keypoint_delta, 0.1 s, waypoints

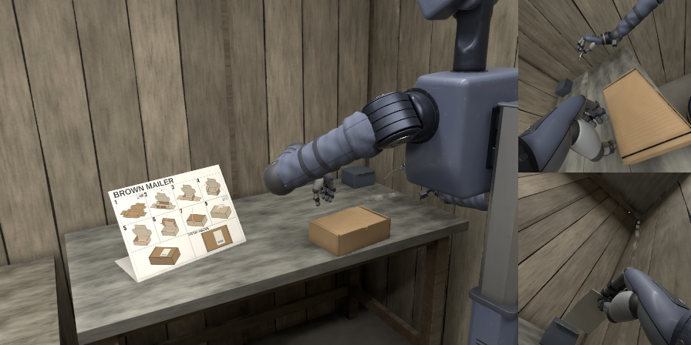R 575 551 1763, -45 24 86, -11 -97 22, 0, tips 15 44 123, 20 52 126, 4 53 124, -12 44 119, -28 49 109. L 203 571 1481, 1 100 1, -79 2 -62, 38, tips 15 -21 124, 21 -73 125, 4 -73 125, -13 -73 122, -27 -76 109. Base. Camera 1522, -1 30 96, 100 4 0

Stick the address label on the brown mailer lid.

R498501501501502499501502499t503523489i499480491m501491495r500501500 L498501501504500503497500498t500500500i500500500m500500500r500500500l500500500 B473500501
